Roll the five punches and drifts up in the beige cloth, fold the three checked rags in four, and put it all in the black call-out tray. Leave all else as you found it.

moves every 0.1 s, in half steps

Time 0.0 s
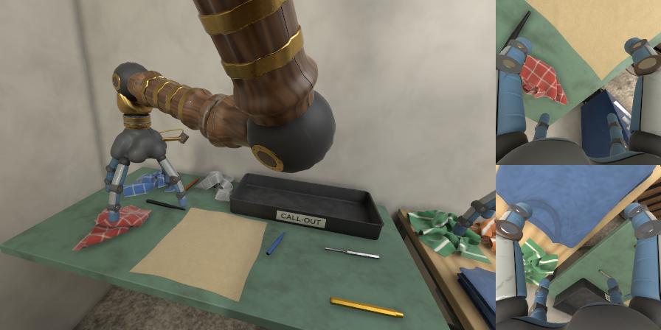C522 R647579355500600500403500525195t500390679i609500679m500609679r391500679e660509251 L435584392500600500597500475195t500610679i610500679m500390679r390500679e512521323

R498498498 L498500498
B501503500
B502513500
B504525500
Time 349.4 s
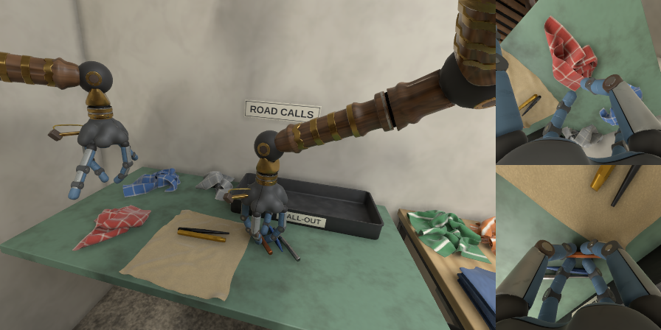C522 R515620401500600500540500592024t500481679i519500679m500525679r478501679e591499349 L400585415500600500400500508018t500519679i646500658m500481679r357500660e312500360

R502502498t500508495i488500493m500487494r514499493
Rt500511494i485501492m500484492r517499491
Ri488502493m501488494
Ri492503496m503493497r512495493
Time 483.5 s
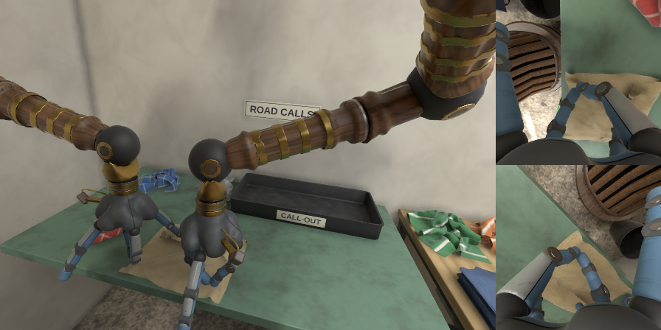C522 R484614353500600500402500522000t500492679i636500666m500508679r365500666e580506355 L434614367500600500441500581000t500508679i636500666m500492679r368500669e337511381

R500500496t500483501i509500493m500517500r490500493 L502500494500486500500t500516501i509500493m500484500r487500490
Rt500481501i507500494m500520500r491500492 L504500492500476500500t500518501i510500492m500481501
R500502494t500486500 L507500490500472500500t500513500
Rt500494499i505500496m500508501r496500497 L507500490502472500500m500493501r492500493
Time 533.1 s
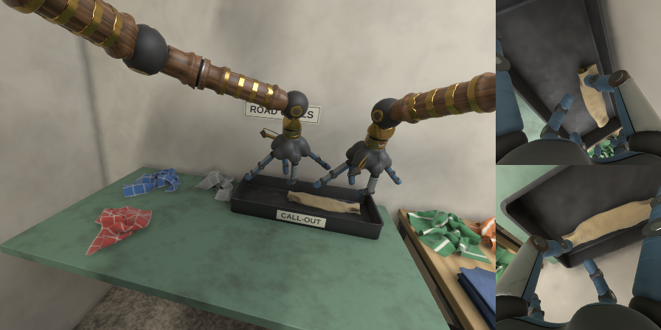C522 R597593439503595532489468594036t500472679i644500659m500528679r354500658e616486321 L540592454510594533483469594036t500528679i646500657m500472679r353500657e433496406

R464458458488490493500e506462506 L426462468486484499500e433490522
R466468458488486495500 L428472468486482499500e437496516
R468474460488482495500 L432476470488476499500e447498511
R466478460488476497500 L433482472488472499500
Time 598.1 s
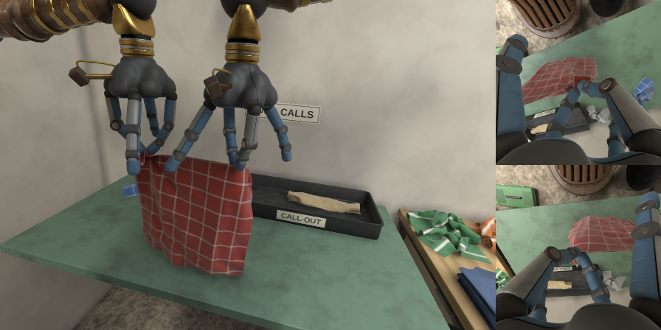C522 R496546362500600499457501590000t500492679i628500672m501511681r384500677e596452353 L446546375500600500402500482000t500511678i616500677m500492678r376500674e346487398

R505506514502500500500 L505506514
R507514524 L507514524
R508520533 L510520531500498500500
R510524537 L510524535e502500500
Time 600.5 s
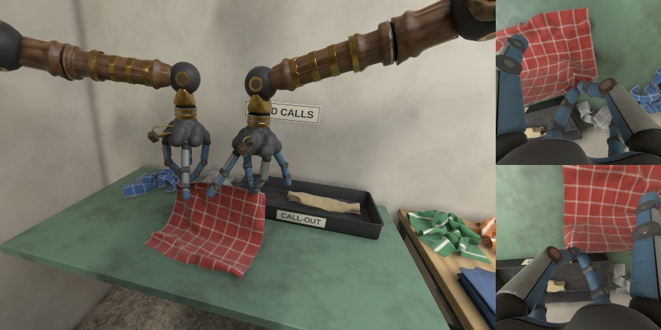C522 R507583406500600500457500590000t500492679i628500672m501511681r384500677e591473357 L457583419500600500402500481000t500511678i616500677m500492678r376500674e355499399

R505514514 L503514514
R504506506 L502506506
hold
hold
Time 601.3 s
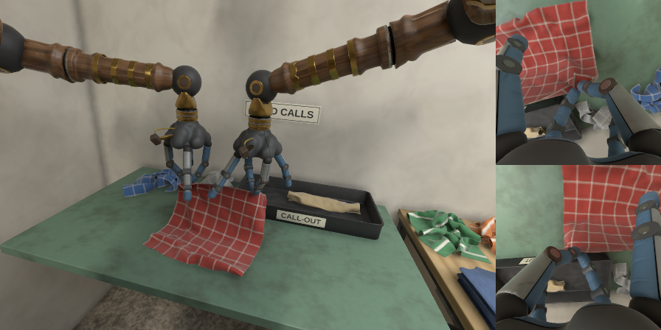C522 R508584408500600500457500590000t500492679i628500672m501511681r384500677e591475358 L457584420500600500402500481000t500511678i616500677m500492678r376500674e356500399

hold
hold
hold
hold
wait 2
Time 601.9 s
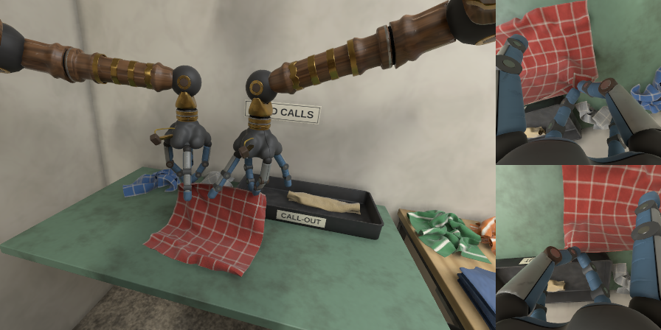C522 R508584408500600500457500590000t500492679i628500672m501511681r384500677e591475358 L457584420500600500402500481000t500511678i616500677m500492678r376500674e356500399

R502500504e494498506 L504500504
R505502512500502500500e492496508 L507502512500502500500
R509506523 L509504523
R512508531500502500500 L512506531500502500500
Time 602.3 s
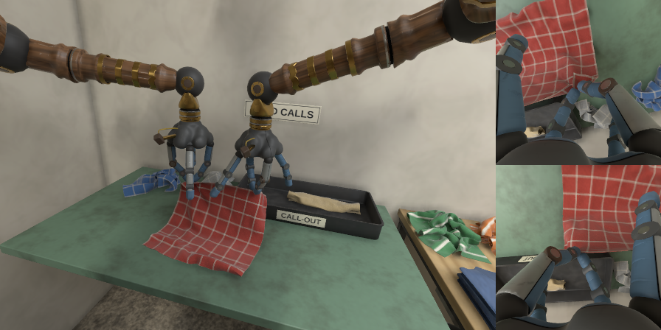C522 R509585411500600500458500591000t500492679i628500672m501511681r384500677e590474358 L459585424500600500402500482000t500511678i616500677m500492678r376500674e358500400

R512508535 L514508535500504500500
R514508535502502500500 L514508535
R514508533 L512508533502502500500
R512506533500502500500 L512508533502502500500
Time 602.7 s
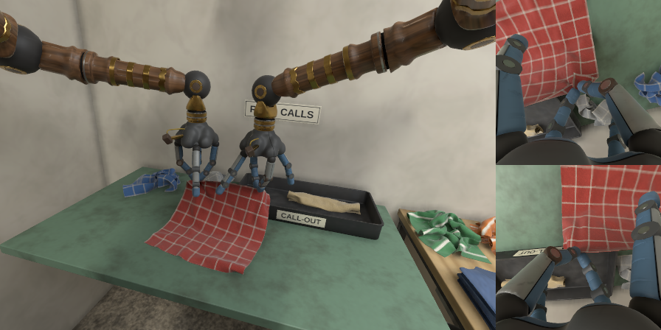C522 R512587420500600500459500591000t500492679i628500672m501511681r384500677e588476359 L462588433500600500401500485000t500511678i616500677m500492678r376500674e363500402

R512506533500502500500e483508511 L514506533502504500500e529494514
R512508533502502500500e483504513 L512506533
R511506525e487506509 L511504525502502500500
R507502514 L507502516
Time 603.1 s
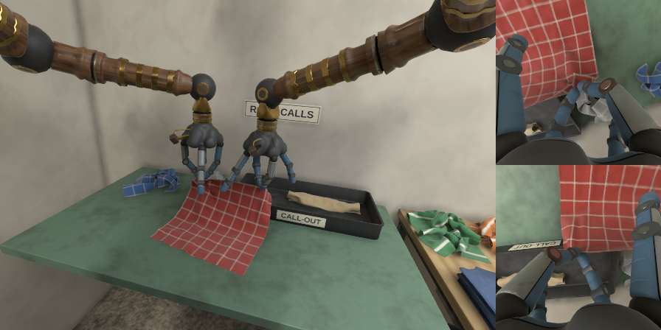C522 R514589426500600500460500592000t500492679i628500672m501511681r384500677e586477361 L465589439499600500401499487000t500511678i616500677m500492678r376500674e368499404

R504498506
R500498500 L500498500
hold
hold
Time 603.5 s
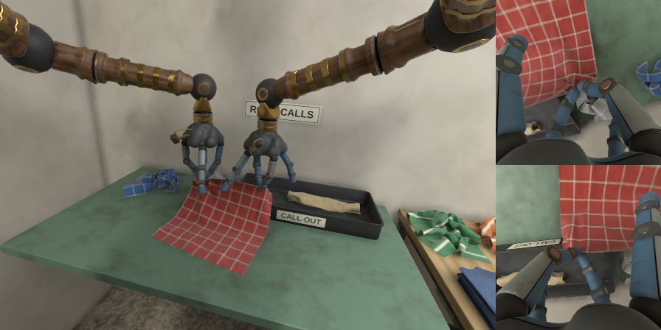C522 R514589427500600501460499592000t500492679i628500672m501511681r384500677e585478361 L465589440500600500401500487000t500511678i616500677m500492678r376500674e368499405

R500498498500502500500
R500498496
R497496490 L498500494500502500500
R493492480 L497500488
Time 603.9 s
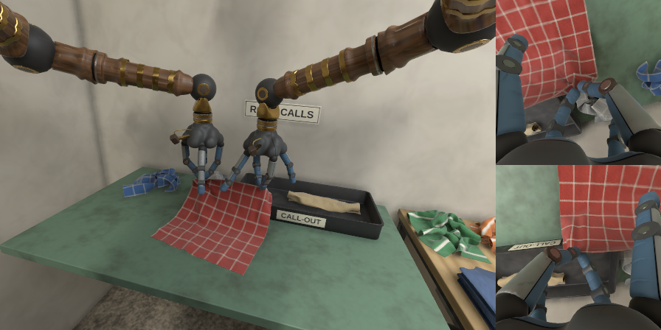C522 R514589426500600500461500592000t500492679i628500672m501511681r384500677e586478361 L465589440500600500401500487000t500511678i616500677m500492678r376500674e368499405

R488490467500502500500 L493500480500504500500
R484490459500504500500 L491502475500504500500
R483490455500504500500 L492504471500504500500
R483492453498504500500e502498498 L490506471498506500500
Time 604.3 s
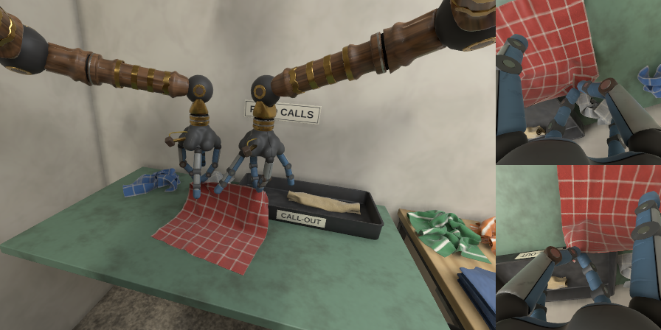C522 R511587417500600501463499593000t500492679i628500672m501511681r384500677e588477359 L463590434500600500400500491000t500511678i616500677m500492678r376500674e365500403

R483496453498504500500e500496500 L490506469498506500500
R483500453e502500498 L488508469500504500500
R481502453498504500500 L488508467500504498500
R481502453498506500500 L488508465500506500500
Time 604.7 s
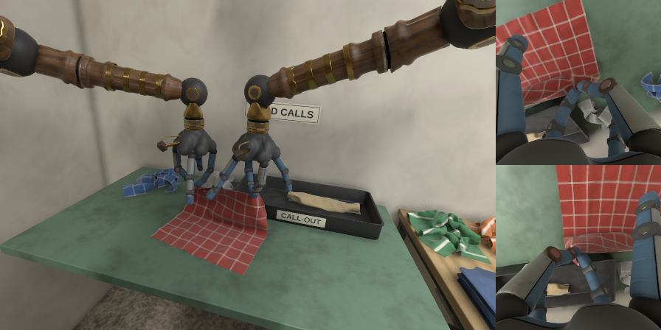C522 R506587407500600500466500594000t500492679i628500672m501511681r384500677e589476359 L460592428500600500400500495000t500511678i616500677m500492678r376500674e361502401

R483506455500506500500 L486510463500506500500
R483512455500506500500 L486510463500504500500e486506491
R483516455 L486510463500504500500e488504493
R482518457500504500500 L486512463498504500500e488506491
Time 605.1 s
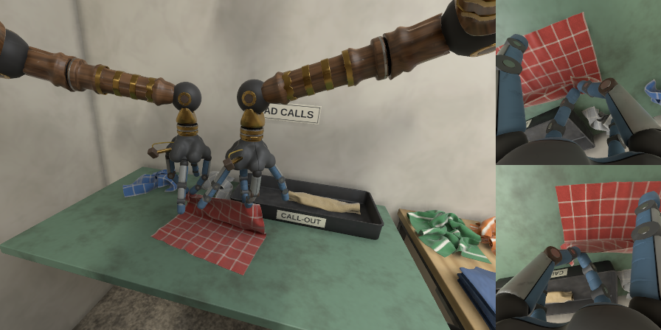C522 R503590399500600500469500595000t500492679i628500672m501511681r384500677e590479358 L457595421500600500400500498000t500511678i616500677m500492678r376500674e357503399

R484520457500506500500 L486514465498504500500
R482520459498506500500e496518500 L486516467500504500500
R484522459498504500500e494518502 L488518467500504500500
R484524461500504500500e494522500 L488520467500504502500
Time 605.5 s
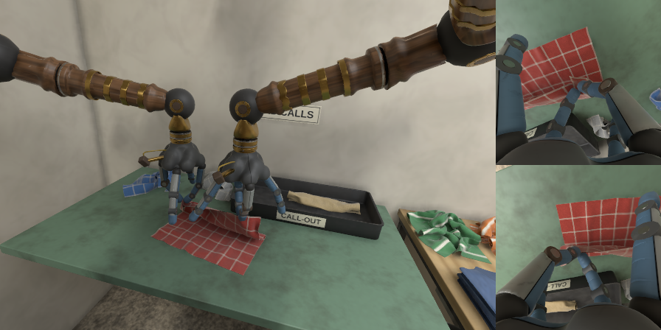C522 R499595389501600499474501596000t500492679i628500672m501511681r384500677e589483357 L454599413500600500400500501000t500511678i616500677m500492678r376500674e354505396

R484528461e494526498 L490520469
R486530463500502500500e494526498 L490522471500502500500
R488532465500502500500 L489526473
R486532467 L489526475500502500500
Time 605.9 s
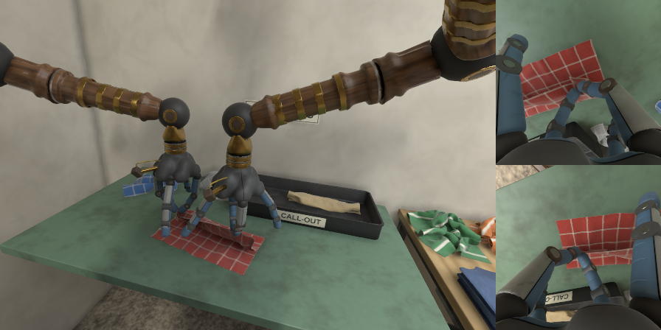C522 R496602382500600500475501597000t500492679i628500672m501511681r384500677e587489357 L452605407500600500400500503000t500511678i616500677m500492678r376500674e352508393

R488534469500502500500 L491526475
R490534471 L493526478500502500500
R491528475500502500500 L495522482500502500500
R495520484 L497514490500502500500
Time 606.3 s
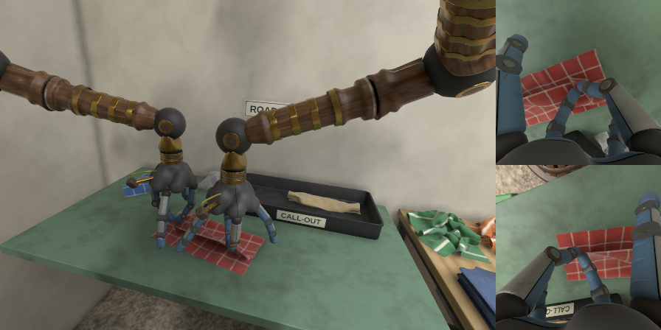C522 R493609376500600499477501597000t500492679i628500672m501511681r384500677e586496356 L450610403500600500400500505000t500511678i616500677m500492678r376500674e351511391

R498510492 L498506494
hold
R500498498 L500498498
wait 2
R500502496502498500500e498496504 L500502496500502500500
R500508494502494500500 L498506494500506500500
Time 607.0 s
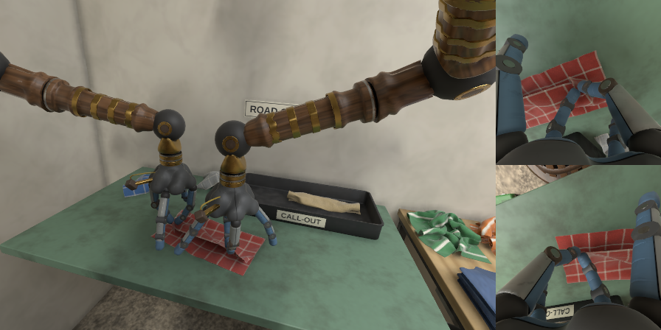C522 R493610376500600500477501597000t500492679i628500672m501511681r384500677e585497356 L450611403500600500400500505000t500511678i616500677m500492678r376500674e350511391

R498512492500490502500 L496512492500512500500
R496516492500488502500 L497514490502514500500
R498518492500486500500 L497516488502516500500
R499518490500486500500 L497516488500516500500
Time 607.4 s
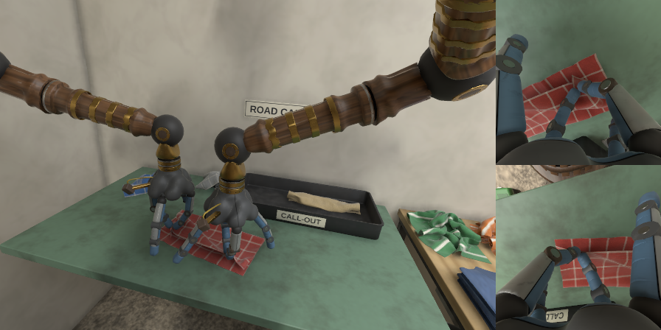C522 R493614374500600500468500595000t500492679i628500672m501511681r384500677e584497356 L449614401500600500401500516000t500511678i616500677m500492678r376500674e350511391

R497518490500486500500 L497516490500516500500
R497518490502486500500 L497516490500516500500
R498514492502490500500 L496512492500512500500
R500508494500494500500 L498508494500508500500
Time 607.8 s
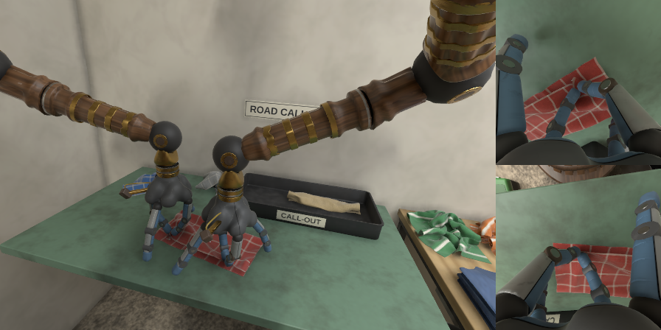C522 R492618373500600501459499591000t500492679i628500672m501511681r384500677e583499357 L448618399500600500404500527000t500511678i616500677m500492678r376500674e351511391

R500504496 L498504494
L500500496
hold
hold
hold
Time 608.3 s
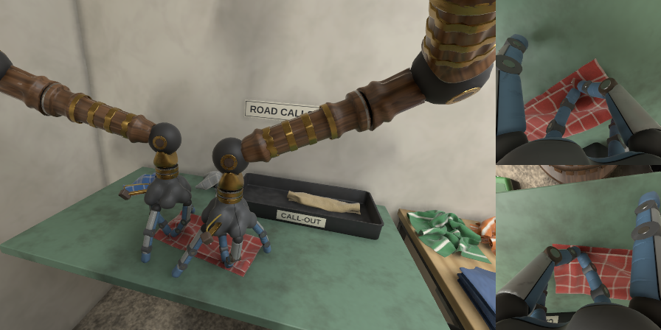C522 R492619373500600500458500591000t500492679i628500672m501511681r384500677e582499357 L448619399500600500404500528000t500511678i616500677m500492678r376500674e351511391

R502498496500496500500m499480488 L498500500502502502500m500513492
R506500494500494500500t500505496i505500496m499488491r492500497 L496500500t500497497i508500496m500506495
R506500494500494500500t500493499i513500490m499503496r483500491e502492502 L494500500500502500500t500506500i517500491m500493499r487500491
R506500494500494500500t500483501i512500491m499513498r478500487e502488504 L494498500500504500500t500512501i528500482m500485501r479500484
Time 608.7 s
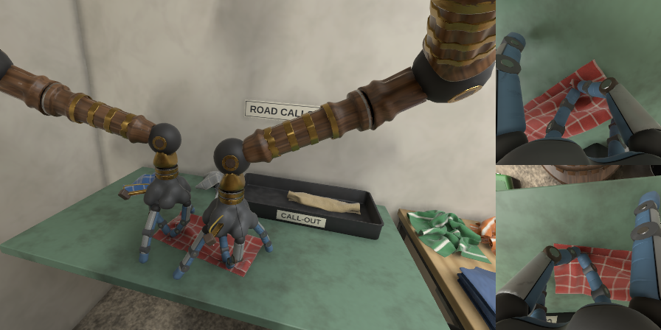C522 R493619372500600500454500589000t500492678i629500671m501511680r377500674e583498357 L447619399500600500404500530002t500512677i622500674m501491677r375500674e351511391

R506498494500494500500t500482501i512500491m499515499r483500489 L494498502t500514502i523500484m499483502r480500485
R506498494500494500500t500488501r485500489 L494500500500502500500t500509501i513500490
R508500496500492500500t500497500m500506501r491500492 L494500500500504500500i506500495m500494501
R508500496500492500500i505500496 L496498502r495500496
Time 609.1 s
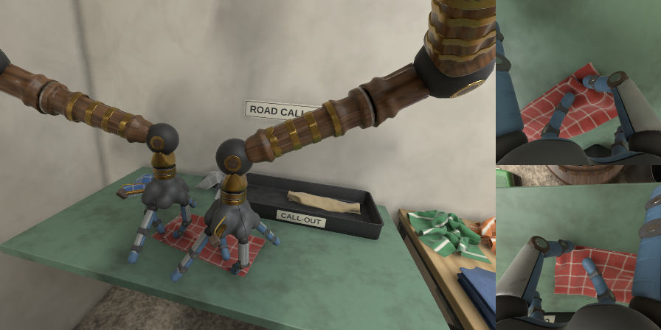C522 R494619372500600500450500586031t500475679i639500664m500525678r357500660e583496357 L446619400500600500405500532030t500525679i644500659m500475679r358500661e350510391

R506500494500494500500i505500496r497500497 L496498502500502500500r496500496
R506500494500494500500i505500496 L494500500500502500500r497500497
R506500494500494500500i504500496 L494500500500504500500
R506500494500494500500 L494498500
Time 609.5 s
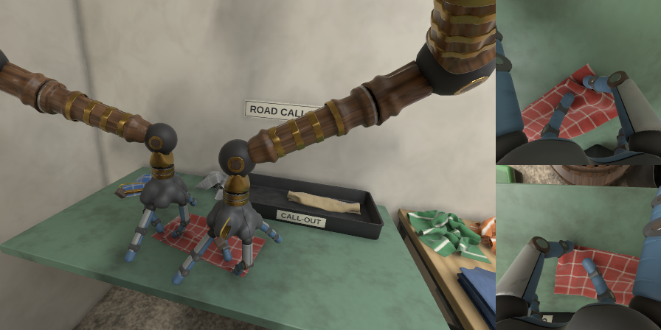C522 R495619371500600500446500584030t500475679i644500660m500525679r354500657e584495357 L445619400500600500406500534031t500525679i646500658m500475679r354500658e349509391

Le504492506
R502498498
hold
hold
hold
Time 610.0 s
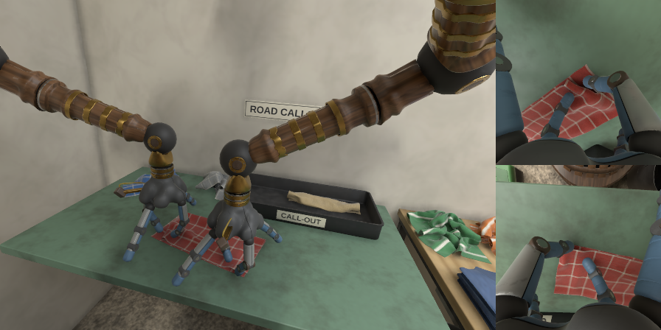C522 R496619371500600500444500583030t500475679i646500658m500525679r354500657e584495357 L444619400500600500406500535031t500525679i646500658m500475679r354500657e349508392

hold
L498498500
L494498502
L488500503
L484500503
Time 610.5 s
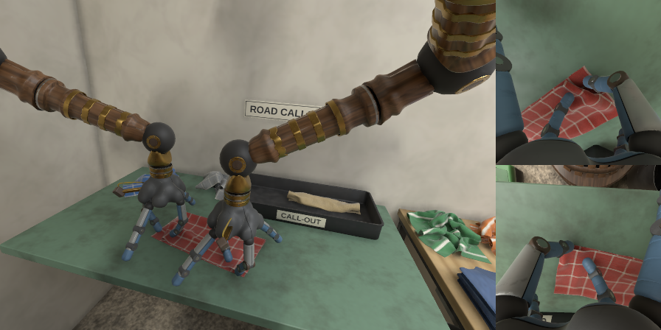C522 R496619371500600500444500583030t500475679i646500658m500525679r354500657e584495357 L443619401500600500406500535031t500525679i646500658m500475679r354500657e348507391

L482498505
L482498505
L482498505
L482498507
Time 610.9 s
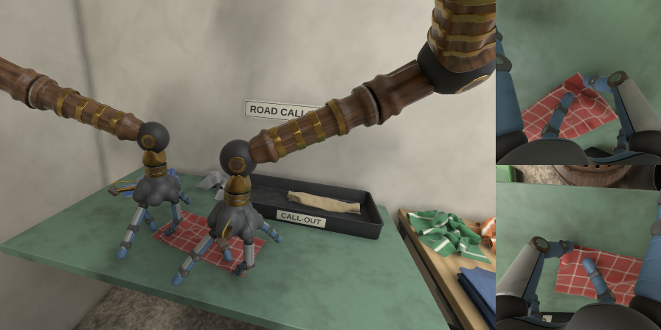C522 R496619371500600500444500583030t500475679i646500658m500525679r354500657e584495357 L439619403500600500406500535031t500525679i646500658m500475679r354500657e345506390

L482498507
L484498505
L488498503
L492498502
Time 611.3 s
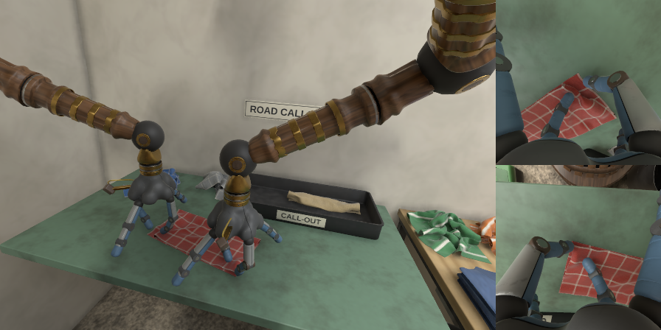C522 R496619371500600500444500583030t500475679i646500658m500525679r354500657e584495357 L435619404500600500406500535031t500525679i646500658m500475679r354500657e342504389

hold
hold
hold
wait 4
R500486492500498500500 L500486500
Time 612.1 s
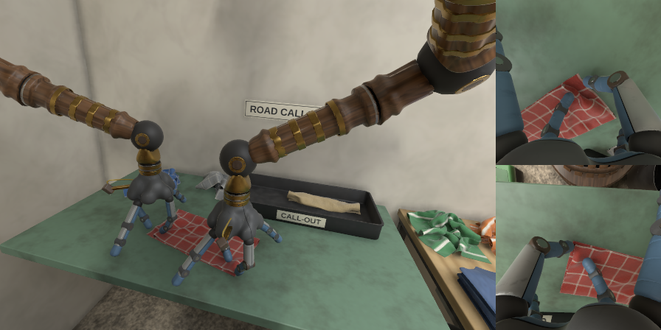C522 R496619371500600500444500583030t500475679i646500658m500525679r354500657e584495357 L434619404500600500406500535031t500525679i646500658m500475679r354500657e342504389

R503472488500494500500t500497500m500502500 L494472502
R509456488500492500500t500495500m500505500 L484454505
R517444489500490500500e518450503 L475442511
R520450493500480500500e516444505 L471448514500498502500
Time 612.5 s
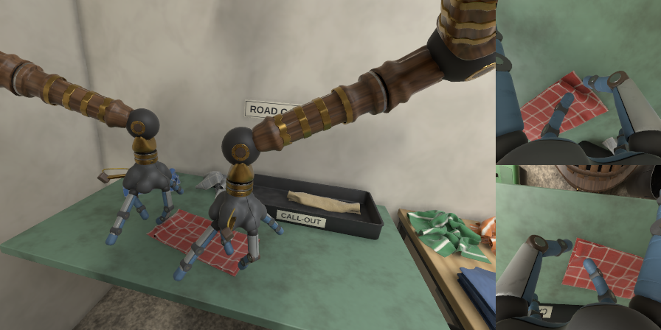C522 R498610369500600500440500580038t500471679i646500658m500528679r354500657e587488357 L431610406500600500406500535031t500525679i646500658m500475679r354500657e337498389

R526462501500472500500e512444505 L469458516500494502500
R536466508500470500500e516438501 L463460522500494500500
R543464512500470500500 L454460527500494500500
R547464515500474500500 L450458529500494500500
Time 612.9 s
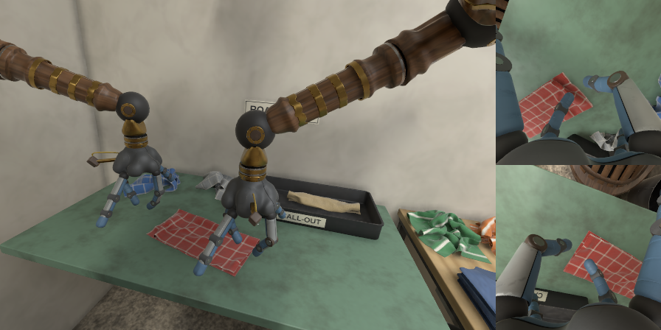C522 R505602370500600500423500564040t500470679i646500658m500530679r354500657e591474357 L422601411499600500405499530031t500525679i646500658m500475679r354500657e330490386

R549466517500476500500 L448458529500494500500
R551468517500476500500 L448460531500494500500e467460482
R549470517500478500500 L450464529500494500500e475460487
R539476514500484500500 L461472524
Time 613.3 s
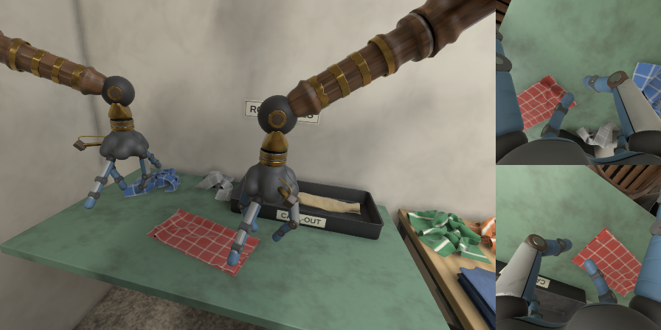C522 R516595375499600500413499549040t500470679i646500658m500530679r354500657e596461354 L411593418500600500404500526031t500525679i646500658m500475679r354500657e322481381

R528484510500490500500 L473480517500498500500
R514492503 L488488507
R506496500
hold
